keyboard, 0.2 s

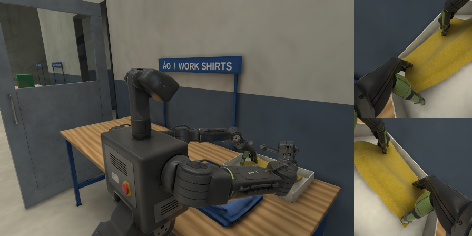R 520 585 969, 0 100 1, 58 -1 81, 96, tips 15 -11 123, 21 101 126, 4 104 125, -12 104 122, -28 102 103. L 394 588 1116, 1 100 -1, -87 1 -49, 96, tips 15 10 124, 21 -105 125, 4 -111 124, -13 -104 122, -28 -101 104. Base. Camera 619, -1 26 96, 100 3 0

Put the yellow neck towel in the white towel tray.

L> middle 0 3 0
